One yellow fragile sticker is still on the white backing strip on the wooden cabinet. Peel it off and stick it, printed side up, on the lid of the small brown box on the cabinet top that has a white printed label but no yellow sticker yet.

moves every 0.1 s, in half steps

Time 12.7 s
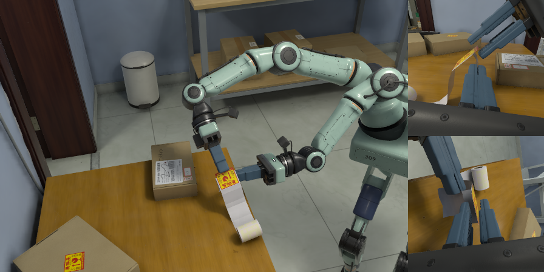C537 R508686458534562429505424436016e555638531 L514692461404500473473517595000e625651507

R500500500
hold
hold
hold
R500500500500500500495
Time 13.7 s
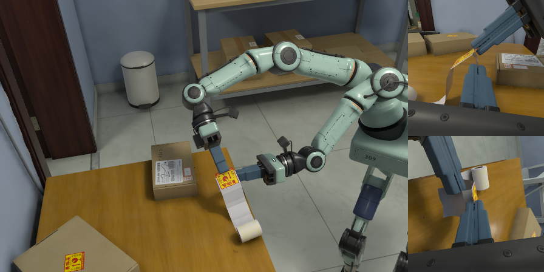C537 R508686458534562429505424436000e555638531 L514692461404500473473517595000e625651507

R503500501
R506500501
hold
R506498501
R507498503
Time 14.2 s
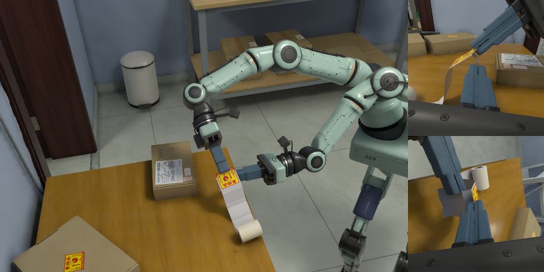C537 R508686458533562429505424436000e555637531 L515692461404499473473517595000e625651507

hold
R508500502
R508500502
hold
hold
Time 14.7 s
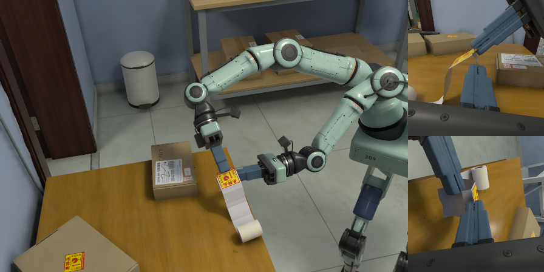C537 R508686458532562429505424436000e556636532 L515692461404499473473517595000e626651507

hold
hold
Re497506507
hold
Re495512513
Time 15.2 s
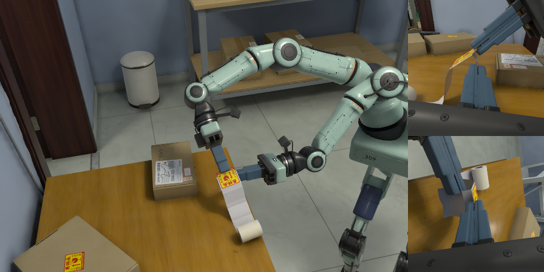C537 R508685458532562429505424436000e556636533 L515692461404499473473517595000e626651507

hold
R506500501503498498500
R503500501509498499500
R502500499516496502500
R502500496525494505500
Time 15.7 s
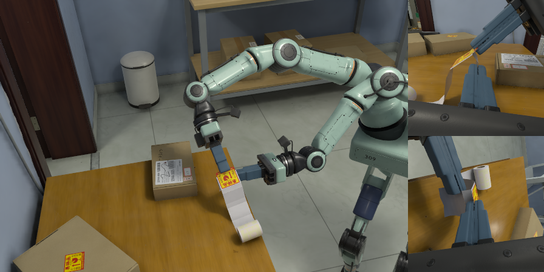C537 R508685458532566432507427432000e555637533 L515692461404499473473517595000e626651507

R502498496531492506500
R502498496536492507500
R503498498537492509500
R503498498537494509500
R503498498536494510500
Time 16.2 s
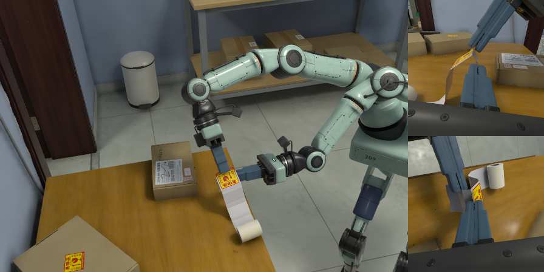C537 R508685458530580449514443419000e557637523 L515692461404500473473517595000e625651507

R503498498534494508500
R503498498532494507500
R503500498529494507500
R504500499522496504500
R503500501516498502500
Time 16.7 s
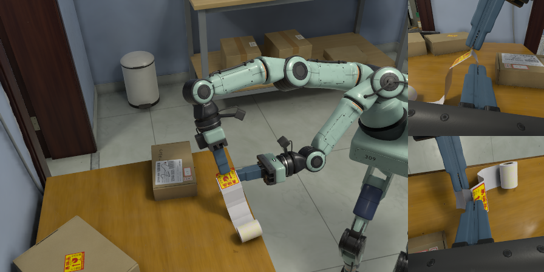C537 R508685457526591468520463410000e558641511 L515692461404500473473517595000e625651507

hold
hold
hold
hold
hold
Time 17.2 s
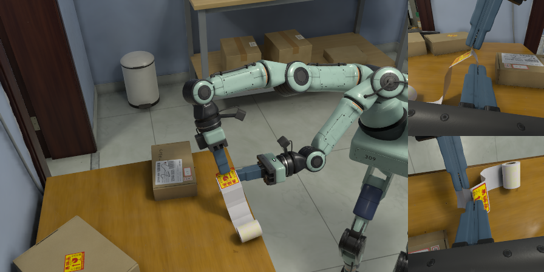C537 R508685457526592471521465409000e559643508 L515692461404500473473517595000e625651507

hold
L501502497
L502502496
L504502495
L504502495
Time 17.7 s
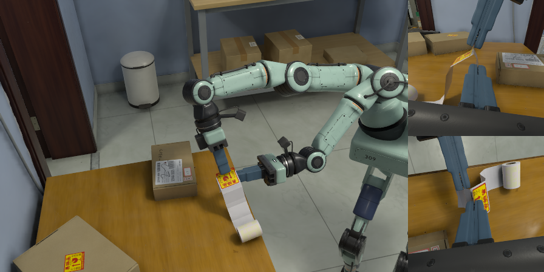C537 R508685457526592471521465409000e559643508 L515693460404500473473517595000e625651507

L504504495
L504504495
L504504495
L504504495
L502504496
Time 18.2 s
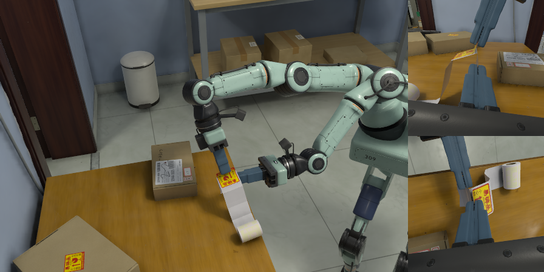C537 R508685457527592471521465409000e559643508 L515693459404500473473517595000e625651506

hold
hold
hold
hold
hold
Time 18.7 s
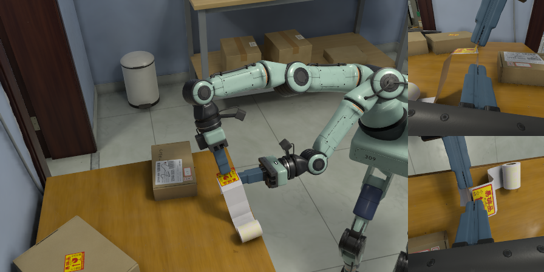C537 R508685457527592471521465409000e559644508 L516694459404500473473517595000e625651506

hold
hold
L500502500
hold
hold
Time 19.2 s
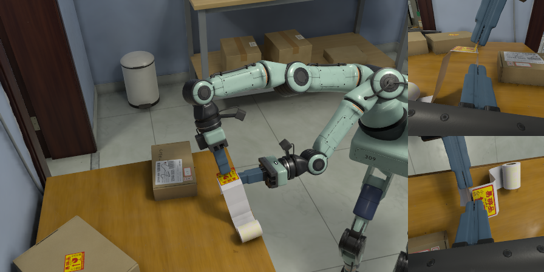C537 R508685457527592471521465409000e559644508 L516694459404500473473517595000e625651506

L500502500
L500504500
hold
hold
hold
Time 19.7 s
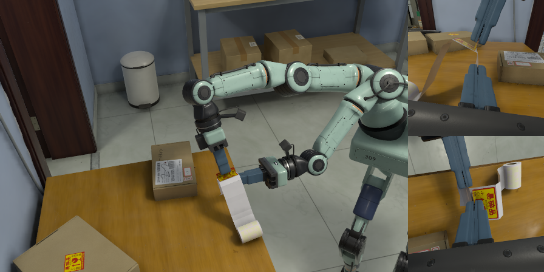C537 R508685457527592471521465409000e559644508 L516694459404500473473517595000e625652506

hold
hold
hold
hold
hold
hold
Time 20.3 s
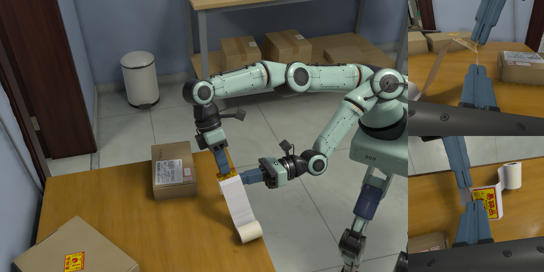C537 R508685457527592471521465409000e559644508 L516694459404500473473517595000e625652506

R500502500492500498500 L500498500
R501502502484502494500 L499496503
R499502503473506492500e487470569 L499494503
R499500503466508489500 L499492506
R499500503462508490500 L497494507
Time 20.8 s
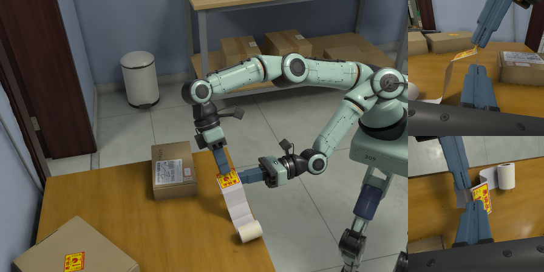C537 R508686458529587460517454413000e557640516 L516694459404500473473517595000e625651506

R499498503459508489500 L497492507
R499500503458508488500 L497494507
R499500503459508487500 L498494504
R499502503462508487500 L498496504
R499500503467508491500 L498498501500500500520
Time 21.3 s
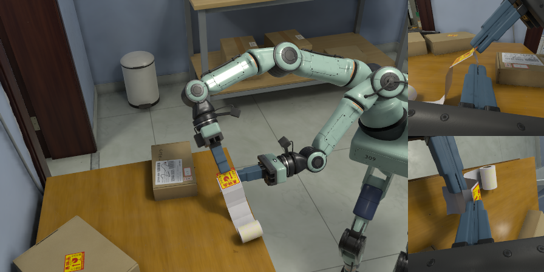C537 R508685458533570436508431428000e555639530 L515693460404500473473517595000e626650507

R499500503477506494500 L498498501
hold
R500500500
R500502500499500498500 L503500501500500500503
L512500504
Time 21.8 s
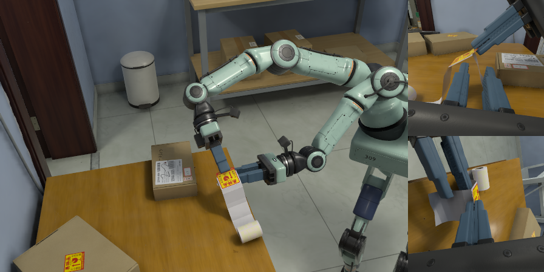C537 R508686458533562429505423436000e555639535 L515692461404500473473517595023e626650507

L523502506500500500505
L532508497
L536518482500500500504
L534526468
L527532458
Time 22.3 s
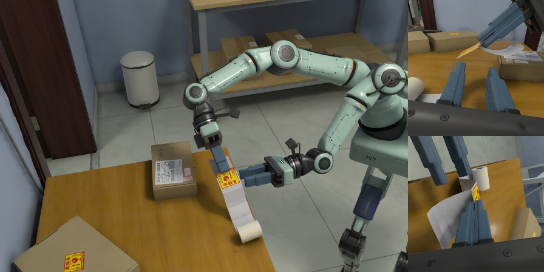C537 R508686458533562429504424436000e554639534 L521694459404500473473517595032e626648508

L520532458
L514528464
L509518477
L505510487500500500503
hold
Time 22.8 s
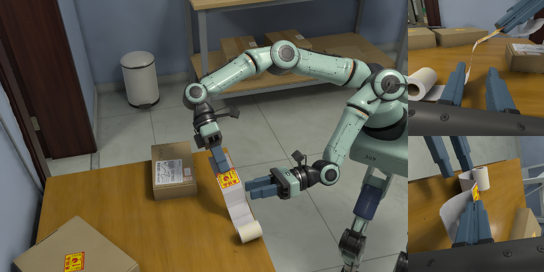C537 R508686458533562429504424436000e554639534 L523699453404500473474517595035e625651504

L501500497
hold
hold
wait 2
L484498494503500501495
L469496487503500501491
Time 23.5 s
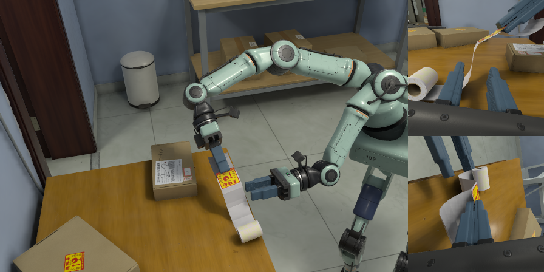C537 R508686458533562429504424436000e554639534 L523699452404500473474517595030e625651503

L457496479506500501500
L455496477
L469496483
L482498491503500501500
hold
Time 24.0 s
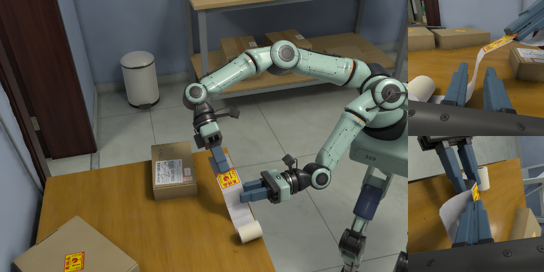C537 R508686458534562429504424436000e554639534 L516698449404500473473515595026e623654497

L497500499501500502474
L500500500500500500500
hold
hold
hold
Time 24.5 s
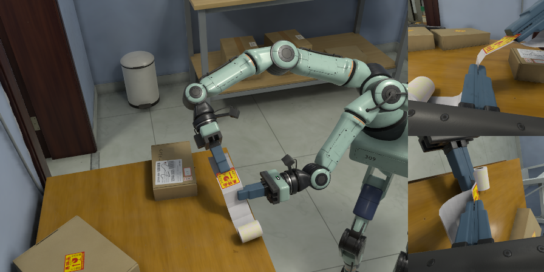C537 R508686458534562429504424436000e554639534 L516698449404500473474514595000e623654497

L500502500
L501504502
L499506503
L501508504
L499508506
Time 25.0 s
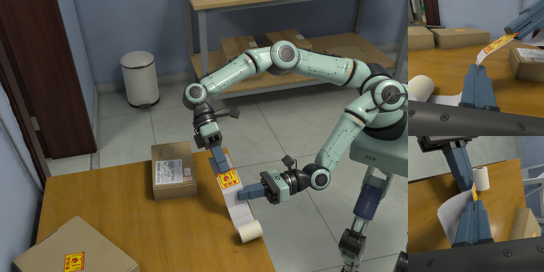C537 R508686458534562429504424436000e554640534 L516699449404500473474514595000e623655497

L501508504
hold
L501506502
L501506502
hold
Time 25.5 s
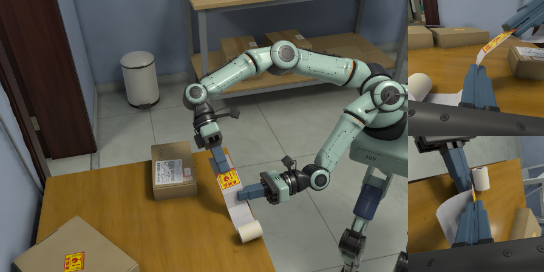C537 R508686458534562429505424436000e554639534 L516700450404500474474514595000e623656498

hold
L502504499
hold
hold
L500506500
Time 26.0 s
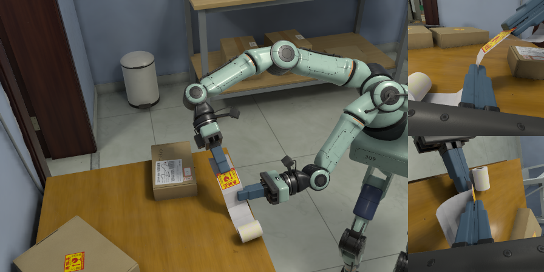C537 R508686458534562429505424436000e554639534 L516700450404500474474514595000e623656498

L501506502
L499506503
L501508504
hold
L501508504
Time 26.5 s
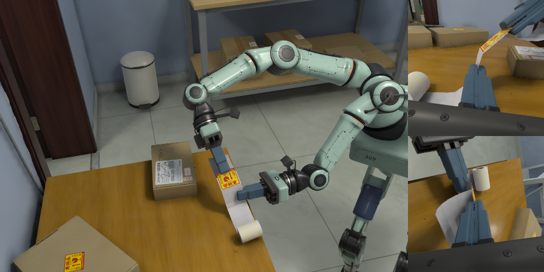C537 R508686458534562429505424435000e554639534 L515701451404499474474514595000e623656498

L501506502
hold
hold
hold
hold
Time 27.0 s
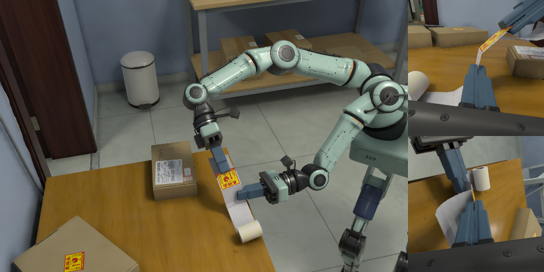C537 R508686458534562429505424435000e555639534 L515701451404499474474514595000e623656498

L501506502
hold
L501508504
L501508504
L501508504
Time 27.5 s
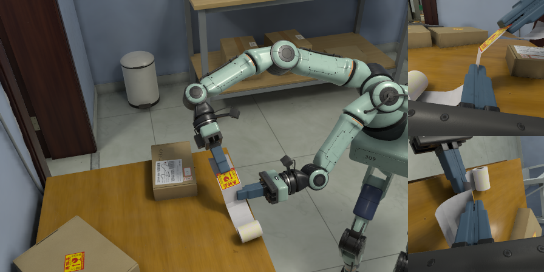C537 R508686458534562429505424435001e554639534 L515701452404499473474514595000e623657499

L501508504
hold
hold
hold
hold
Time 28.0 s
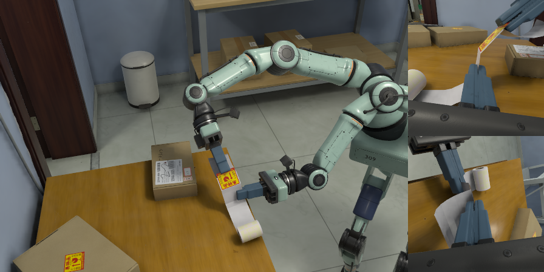C537 R508686458534562429505424435001e554639534 L515702452404499474474514595000e623657499

hold
L503500493
L504494488
L504488481
L504484481500498500520
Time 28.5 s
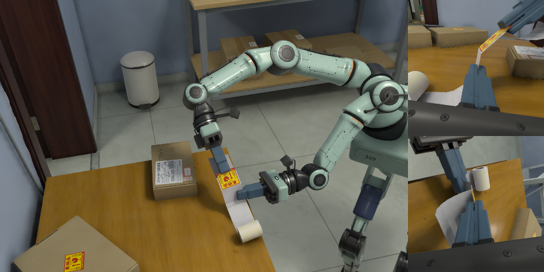C537 R508686458534562429505424435000e554639534 L515701451404500474474514595000e623656498

L503488483
L502490492500500500500
Le501500504
L502498499
L515496504
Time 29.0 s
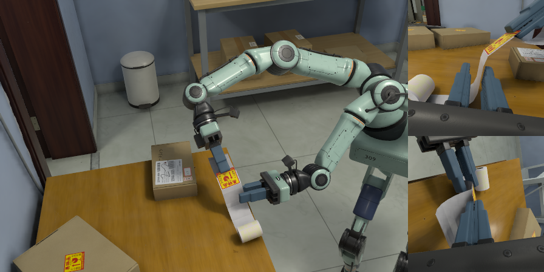C537 R508686458534562429504424436000e554639534 L516699449404500473473514595020e623655498

L530494511503500501500
R500500500 L542488520518498505500
L545484527539496507500
L528478534567492513500
L509474538589490517500
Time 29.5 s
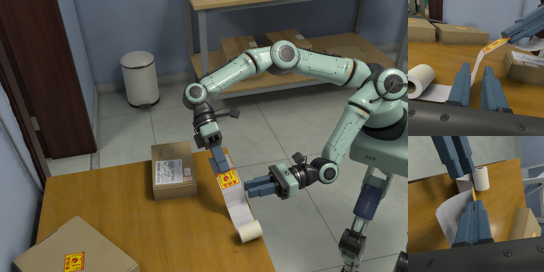C537 R508686458534562429504424436000e554639534 L523697452404501471471497596020e625647501

L491472540603490520500
L484472540609488522500
L481470540612488523500e517446457
L479470541615488523500e516454455
L479470541615490523500e516458453
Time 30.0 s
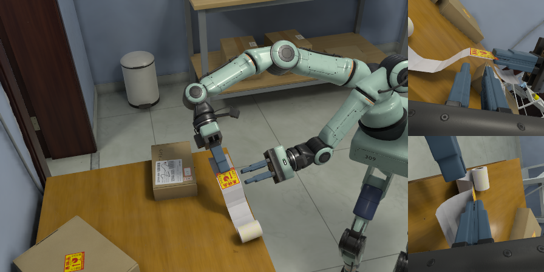C537 R508686458534562429504424436000e554639534 L520691460406510468470430565020e629635494

L479472541612490523500
L481474537598490520500
L484478530581492515500
L491486518553496510500
L495492511
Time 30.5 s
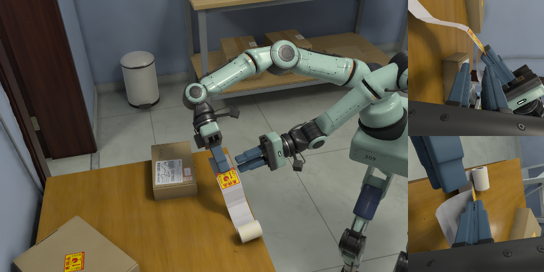C537 R508686458534562429504424436000e554639534 L517687467406518471479402507020e631630486

hold
hold
hold
L489502495496500498497
L477504491493500497496
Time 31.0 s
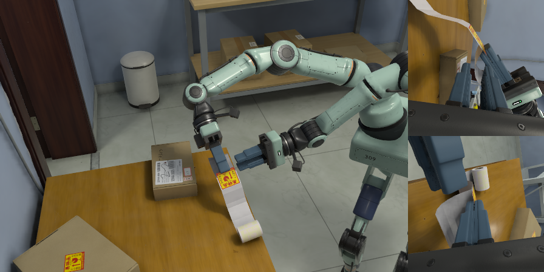C537 R508686458534562429504424436000e554639534 L516686467406518472480402503017e631630485

L468508488492502498500
L468508488492502498500
L477504491
L488502496
hold
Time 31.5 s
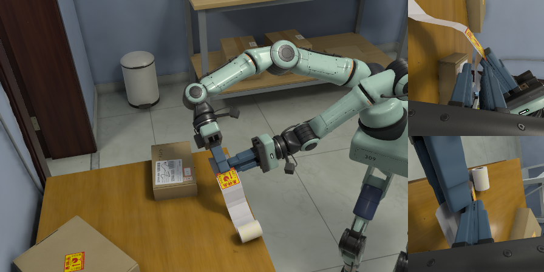C537 R508686458534562429504424436000e554639534 L511687465406518471479403508016e628635485

L498502501499500498484
hold
hold
hold
hold
